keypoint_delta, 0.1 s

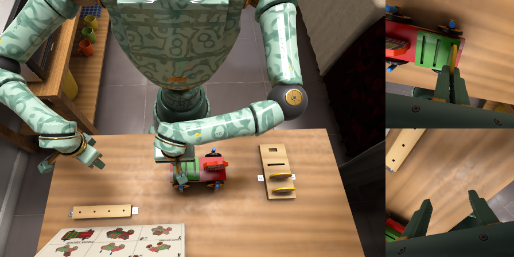R -305 716 218, 1 100 0, -85 1 52, 60. L -42 727 215, 0 100 1, -100 0 -4, 4. Base. Camera 885, 1 91 42, 100 -1 0

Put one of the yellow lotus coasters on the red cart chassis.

R500500500500500500500500500 L501503500504500501495500500 B500500500
